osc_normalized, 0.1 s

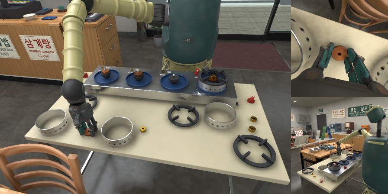R 869 -401 21, -1 0 -100, 1 -100 0, 43. Base. Camera 1365 29 665, -75 -22 -62, -23 97 -6

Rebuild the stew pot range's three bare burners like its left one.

[-0.013, 0.015, 0.083, 0.000, 0.000, 0.000, 0.41, 0.000, 0.000, 0.000]
